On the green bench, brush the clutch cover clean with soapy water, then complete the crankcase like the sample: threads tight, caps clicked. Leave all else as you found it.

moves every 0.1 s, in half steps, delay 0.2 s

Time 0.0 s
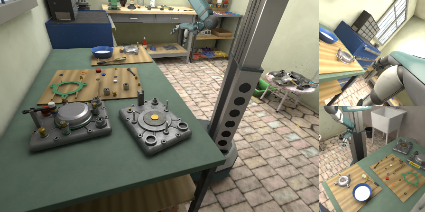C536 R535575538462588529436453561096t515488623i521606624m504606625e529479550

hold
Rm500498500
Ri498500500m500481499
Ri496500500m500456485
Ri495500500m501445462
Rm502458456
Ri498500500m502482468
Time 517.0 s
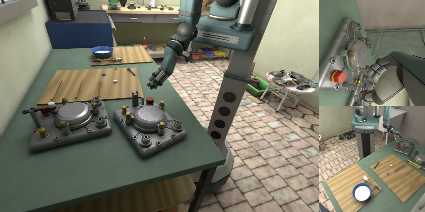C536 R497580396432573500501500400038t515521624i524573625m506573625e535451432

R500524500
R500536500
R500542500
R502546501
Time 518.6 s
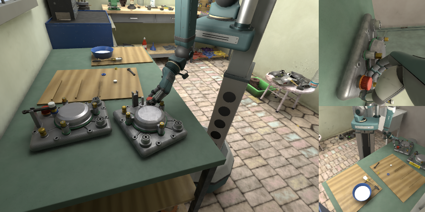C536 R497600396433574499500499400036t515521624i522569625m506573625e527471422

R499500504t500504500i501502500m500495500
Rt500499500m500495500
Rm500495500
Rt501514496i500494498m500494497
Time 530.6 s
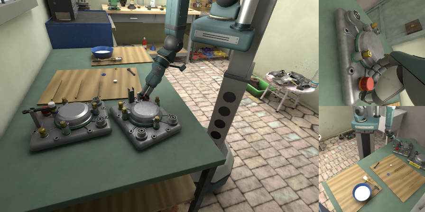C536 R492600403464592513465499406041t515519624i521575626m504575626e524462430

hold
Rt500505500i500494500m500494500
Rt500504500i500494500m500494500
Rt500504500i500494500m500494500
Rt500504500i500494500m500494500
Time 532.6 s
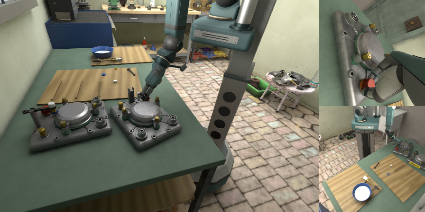C536 R493600402469594513461500408021t513527624i516563625m503564625e525462430

R516496485496506492500
R514496484496506492500t505539482i503480492m501483493
R512498491497508490500t501523488i502485494
R511500493497508490500i503483493m501492497
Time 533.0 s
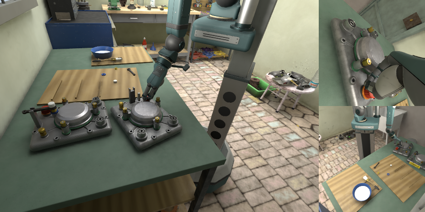C536 R497600399475596511457499410000t518544619i517553622m504557623e527461429

R510500495496508492500i502481491m501493497
R506498496t502522489i497479490m501494499
R503498497499502497500t502522488m500496499
Rt497493506i501500502m499504505
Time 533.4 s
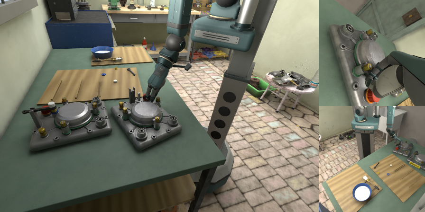C536 R499600397481598510452500412000t518547619i519555623m505548620e528461428

Rt497493505i500499502m499504505
Rt497489504i500503501m499510504
R500494500t498478501i500517500m500519501
R500486500t500479500i499517499m500522500
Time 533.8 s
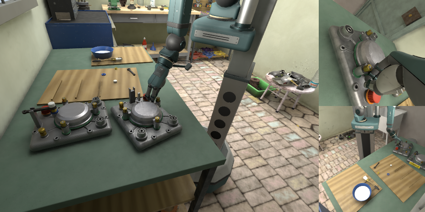C536 R499600397482598510451500413000t516542624i521555626m504551625e528460428

R502478501i499515499
R501474503i500508500
R496476505501498503500t500497500i500504500m500503500
R493482508502496505500
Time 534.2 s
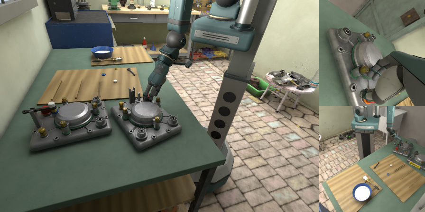C536 R499597397482598510452500413036t515521624i521572625m504572625e529458429

R488490510504494508500
R487496512504494508500
R486500514505494508500
R486502516505492508500
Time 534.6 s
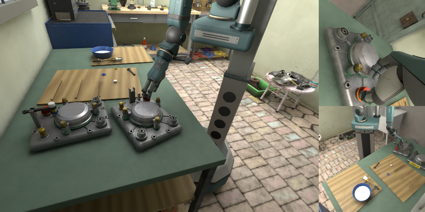C536 R497593399478597511454499411040t515519624i521575625m504574625e530455432

R486504514505492510500
R487506512504494508500
R490512509502496505500
R494516504
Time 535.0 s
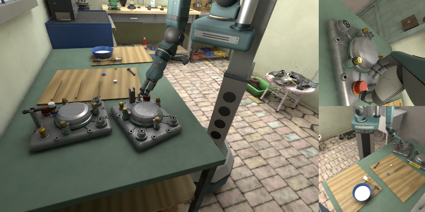C536 R494594402471595513459500409041t515519624i521575625m504574625e529456433

R499520504
R499522502
R500518500
R500514500
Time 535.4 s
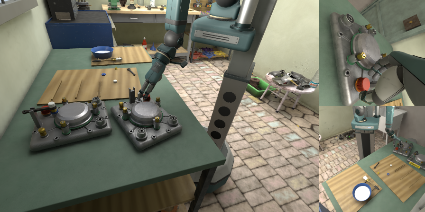C536 R493597403470594513460500408041t515519624i521575625m504574625e526459432

R500508500
hold
hold
hold
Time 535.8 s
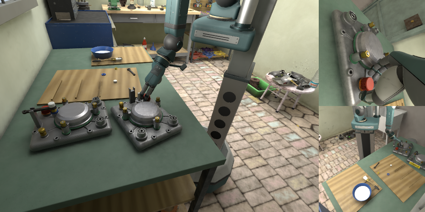C536 R493600402469594513460500408041t515519624i521575625m504574625e525461431

Rt500506500i500495500m500495500
hold
Ri500495500m500495500
Rt500504500i500495500m500495500
Rt500504500i500495500m500495500
Rt500504500i500495500m500495500
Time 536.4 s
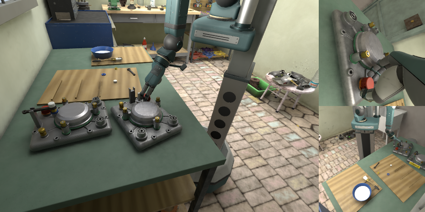C536 R493600402470594513460500408031t515524624i521570625m504570625e525462431

Rt500499500i500495500m500495500
Rt501511497i500493498m500497499
Rt502526491i499485494m501493496
Rt504539483i499477490m501489494
hold
Rt503532487i499479492m500489496
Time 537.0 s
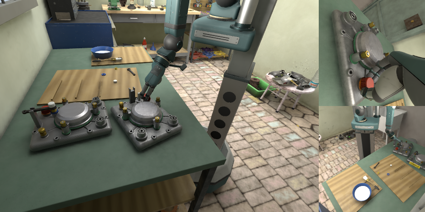C536 R493600402470594513460500408022t516528624i521564625m504565625e525462431

Rt502528490i499482494m500490497
R500500500t502528489
Rt502526490i500483494m501491496
hold
R500500500500502500500m501491496
R498500499498508495500t502530488i499481493m501490496
R497498501495514490500t503534486i498479492m501489496
R497498501494518487500t504537483i498477490m501488494
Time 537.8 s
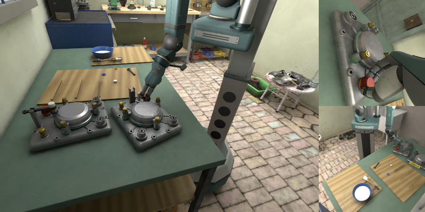C536 R493600403470595513459500409021t516528624i522564625m504564625e525462431

R496498501492520487500
R496498501492520487500m500487494
R496498501495516490500m500487495
R497498501498508495500
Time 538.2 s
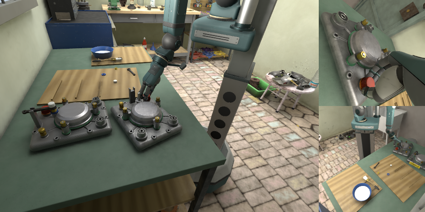C536 R493600402481597511448499415021t514528624i522563625m505565624e525461431

hold
hold
R497498501497508497500t509537483
R496496501495514492500
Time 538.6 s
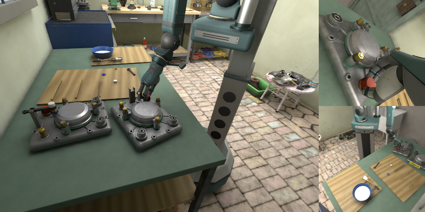C536 R493600402484598510443500418020t512529624i522563625m504565624e524461432

R495496502491520488500
R495498502490522488500
R495496502490522488500
R495496502491520490500t512537483
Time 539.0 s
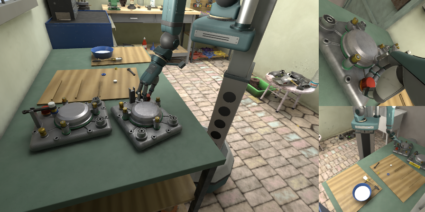C536 R493600402491599507435500424020t511529624i522563624m504565624e524461432

hold
R495498502499506497500t514538483i498479491
hold
Rt516538482
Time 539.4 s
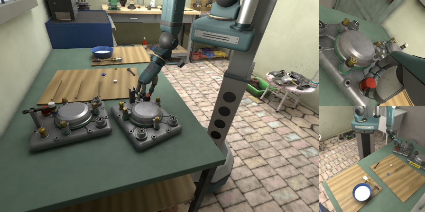C536 R493600402497600503428500431020t509529623i522562624m504565624e524461433

R497498503498502499500
R497496503495508496500
R495496502492516493500
R494498504490520492500t517538482
R494498504490520492500
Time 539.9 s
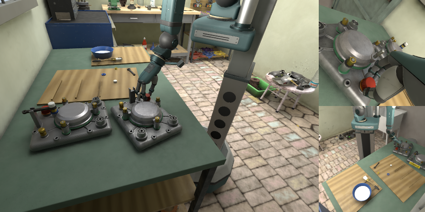C536 R493600402498600502426500432020t510529624i524561624m504565625e524461433

hold
hold
R497498503498504499500t519539481i496479490
hold
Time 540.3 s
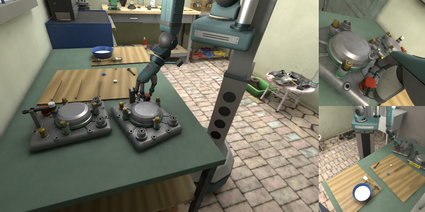C536 R493600402503600496420500440020t510529624i524561624m504565625e523461433

hold
Rt505526489i497485494m500489496
Rt493487506i500499500m500501500
Rt491472511i502507502m500507502
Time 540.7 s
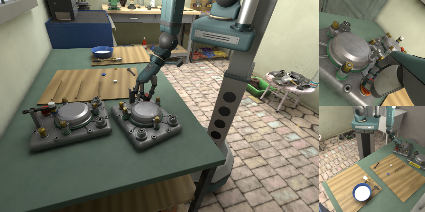C536 R492600401502600495419499441000t529552615i522556623m504561623e523461433

Rt491472510i502509502m500509502
Rt491475507i502509501m500509501
Rt488470505i500510501m500508500
Rt483468504i499508500m500505500
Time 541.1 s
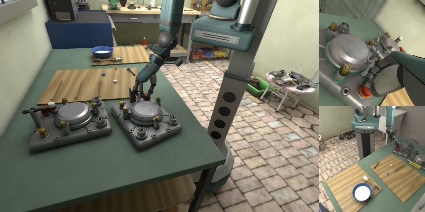C536 R492599401502600495419499442004t528544619i523561624m504565625e523460434

Rt481466504i498506501
Rt485481500
Rt499502501i499502501
Rt504511501
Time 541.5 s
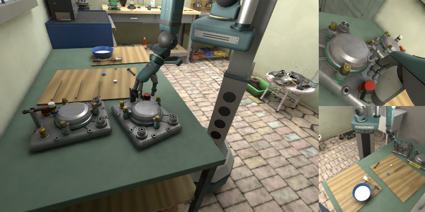C536 R492600403503600495418500442043t514514624i522571625m504573625e523461434

Rt506512501m500500501
R500498500500498500500t503507500
R501492498503494503500
R503486499506486506500
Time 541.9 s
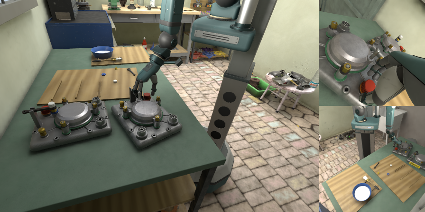C536 R492600403503600496419500442041t514517625i521573626m504573625e523461434

R503478499512478509500
R503474499513474511500
R503466503512474513500
R503462510512476513500
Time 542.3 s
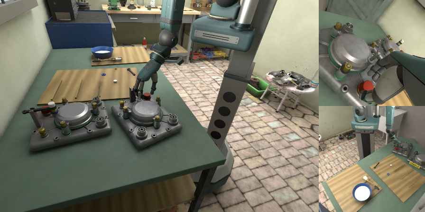C536 R492597403499600500424500435039t515520625i521573626m504573626e525458434

R502462511511480510500
R503470510508486507500
R502484507
R501494503501498503500
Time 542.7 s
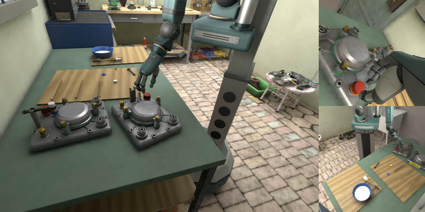C536 R493590404489599508436500423038t515520625i521573626m504573626e529452437

hold
R500500500500500500500
hold
Rt500497501i499505501m500496497
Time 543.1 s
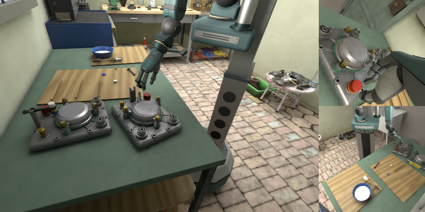C536 R493588405487599510439500421038t515520625i521573626m504573626e530450439

Rt500487501i497515501m500482486
Rt500476500i495525499m501473469
Rt501473498i495526497m502476461
Rt501480497m502488467
hold
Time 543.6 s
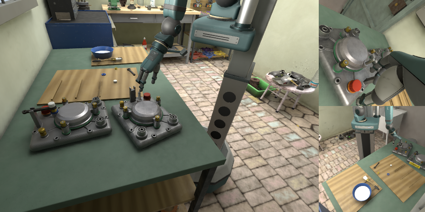C536 R493588405487599510439500421053t515503626i518593626m505550603e530450439

Rt500496499m500499492
Ri500501500m500500495
hold
R497494501t500512501i500485501m500501498
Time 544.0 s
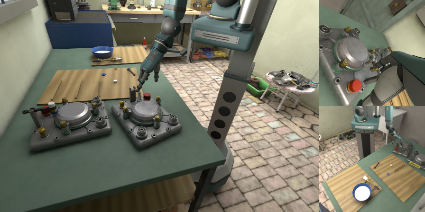C536 R493588405487599510439500421071t515488623i515605624m506543577e530450439

R494482504500502500500i500489502
R482474515496510499500t500513501i500488500
R454480534493524495500t500509496i500489488
R428490553489536494500t500511490i500489487
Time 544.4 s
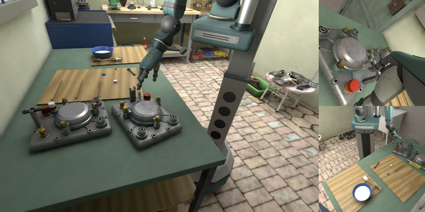C536 R492586405487599510438500422055t515499624i516594626m506544574e531449440

R414498562488544493500t501513483i501489484
R411500566487544495500i501490491
R410500567487544495500t501511491i501490495
R409500569487542495500t499503499i500499500m500500499
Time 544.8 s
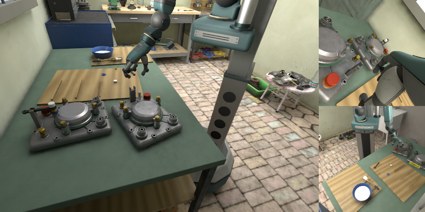C536 R478584415494600504420498441032t517513612i516578610m506544574e526448447

R412500574486542497500t499500499i500498500m501500500
R417500578485540499500t500503499i500498500m500500501
R425500586485540499500t500501499m500500501
R431500592488540498500t501504499
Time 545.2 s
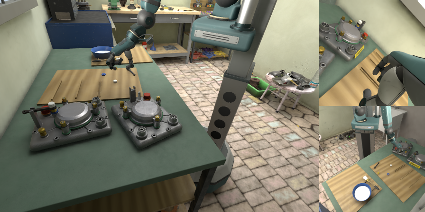C536 R460584429497600495405495468025t516518607i516573608m507544574e519451455

R436500596487540500500t500503500
R441500598487538500500t500503499i501495498m500500499
R443500599487538500500t501510497i502488495m500500497
R443500599487536502500t500501500i500499500m500500499
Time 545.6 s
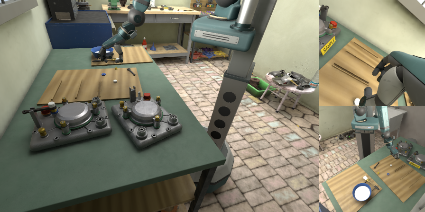C536 R446584446496599487400495496020t516522607i517570608m506544575e514453465

R444502597487536502500t500499501i499505502m500500501
R448514592489534502500
R455540577490528503500m500500501
R468566559493520502500
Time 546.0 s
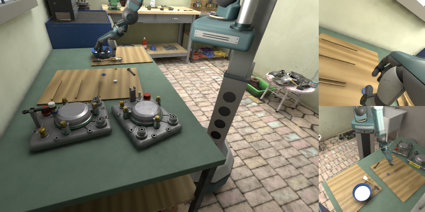C536 R434584465491597479403496523016t517525606i517568607m506544574e510457475

R484584533
R495584513499504502500
R500564506
R501540504
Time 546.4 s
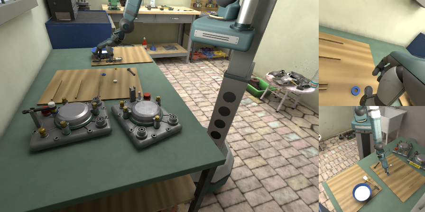C536 R429598475488596476406497534018t517524607i517570608m506544574e502468480

R501518503
hold
hold
hold
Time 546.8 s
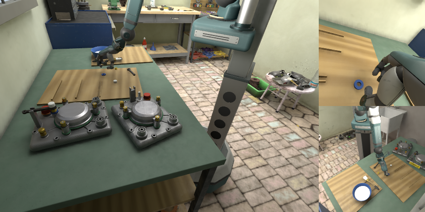C536 R429605475487596476406496534018t517524607i517570608m506544574e498476481

R497508490500498500500
R495518479500496500500
R494530476500494500500
R495534479
R498532487
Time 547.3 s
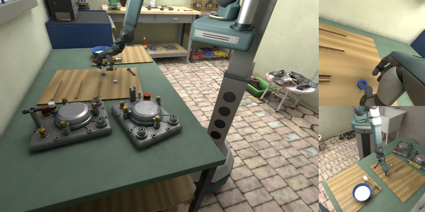C536 R428608473487596476406496533018t517524607i517570608m506544574e498478480

R500522494500498500500
R500512500
hold
hold
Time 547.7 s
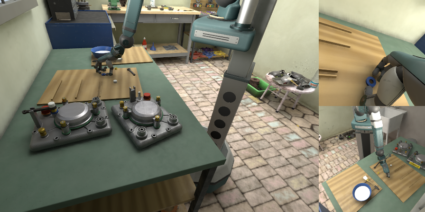C536 R427613470488596476405496531018t516524606i517570608m506544574e496483478

R500504500t501505500i501495500
hold
Ri501495500
Ri500495500
Ri500495500
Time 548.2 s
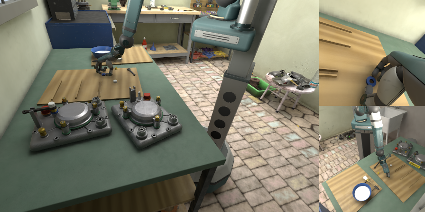C536 R427613470488596476405496531013t517527606i518567608m506544574e496484478

Rt499497501i500495500
Rt499498500i500499499
Rt500501500i501498499m500500498
Rt500504499i501498498m500500497
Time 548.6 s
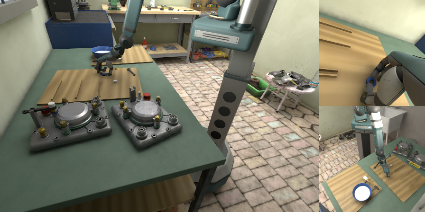C536 R427614470488596476405496531010t518528606i518562608m506544574e496484478

Rt500503500i500498499m500500497
R501498503t500504499i500496498m500500497
R501492503m500500497
R500484500t500502499m500500497
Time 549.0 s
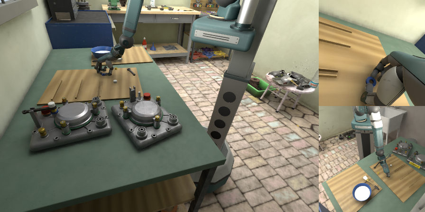C536 R427614470488596476405496531009t518529606i518563608m506544572e496484478

R500476500t499501499i500497499m500500497
R500474500t499500499m500500497
R500478500m500500499
R500484500
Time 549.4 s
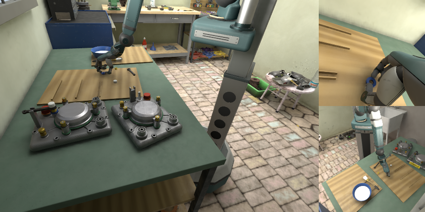C536 R427611470488596476405496531009t518530607i518563608m506544568e497481478

hold
hold
hold
R500484500t500502499
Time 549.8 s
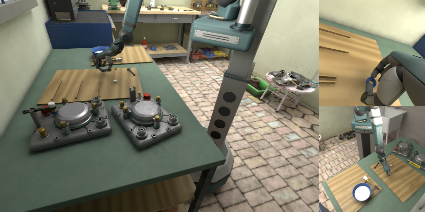C536 R427607470488596476405496531009t518529606i518562608m506544567e498478478

R500462500i500497499
R500430500t500503499i500496499m500500499
R501408496i501496499
R509402480500496500500t500503498i501495498m500501499
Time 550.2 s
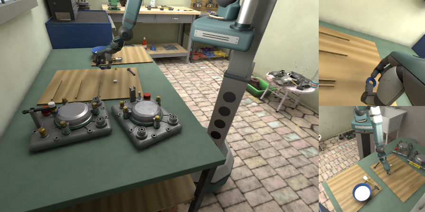C536 R428602470488596476405496531009t518529606i518562608m506544567e499475478

R519414458501492498500m500501499
R532448429501486498500
R542480407500482500500t500503498m500500499
R548500396500478500500t500504497i501494497m500500498
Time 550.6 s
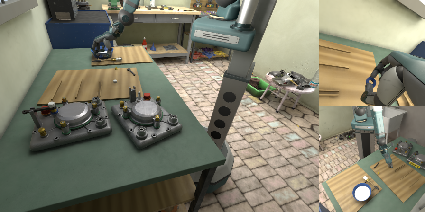C536 R430584465489596475404496527009t518530607i518563608m506545566e507460476

R549502392500478500500t500503498
R549500392498478499500i501495498
R549498392498478499500i501494498
R553500394500476500500t500504497i501494497
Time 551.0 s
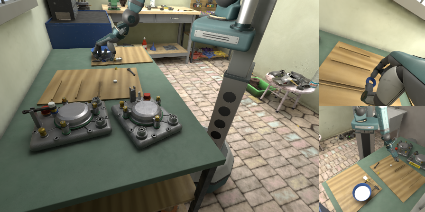C536 R440583444493596474401496512009t518530607i518563608m506545564e511456467

R557500395500476500500t500505497i501493496
R565500402498478499500i501492496m500500499
R573500409498478499500t499506497
R580500414500476500500
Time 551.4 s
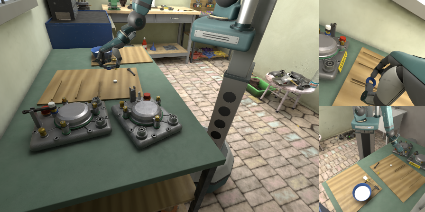C536 R451583423497596473400496496009t519530606i518563609m506545564e515455457

R584500415500476500500
R586500416499476497500
R585500418499476497500
R582500419500476500500
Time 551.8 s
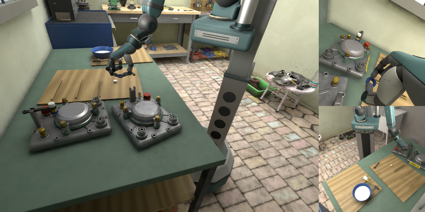C536 R467583406501596473402496480009t518530607i518563609m506545563e520453447

R578500424498476499500
R558508444498484499500
R536516466498490499500
R514514484t500505497i501493497
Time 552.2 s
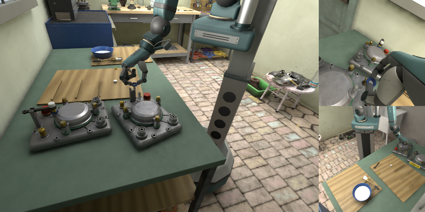C536 R483583391506596474407496464009t518530607i518563609m506545563e527452439

R506508494t500503498i501495498
Rt500502498m500500501
hold
Rm500500502
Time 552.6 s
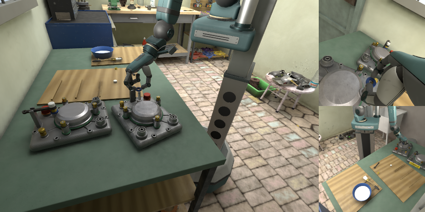C536 R486586388507596473408496462009t518530607i518563609m506545563e528454435

R500506500
R500512500
R500514500
R500512500
